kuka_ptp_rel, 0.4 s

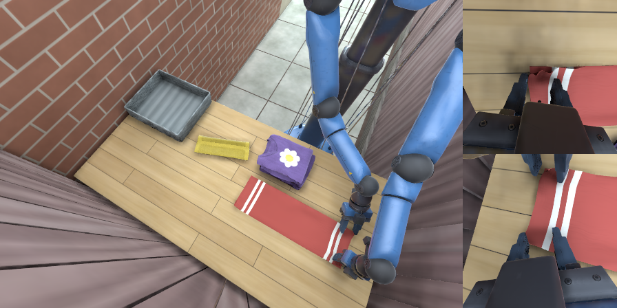R joints -51 31 54 -18 -53 36, 534 253 42, 53 26 -81, 38 -92 -5, 41. L joints 7 45 35 4 -81 -17, 660 270 32, -2 -7 -100, -17 -98 7, 40. Torso joints 715. Base. Camera 827 -95 977, -35 -23 -91, -50 87 -3

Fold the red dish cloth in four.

R: PTP_REL {A1 -3.03, A2 6.36, A3 -12.78, A4 -8.05, A5 2.00, A6 9.40}
L: PTP_REL {A1 0.50, A2 -0.46, A3 -0.16, A4 -0.04, A5 0.59, A6 -0.53}
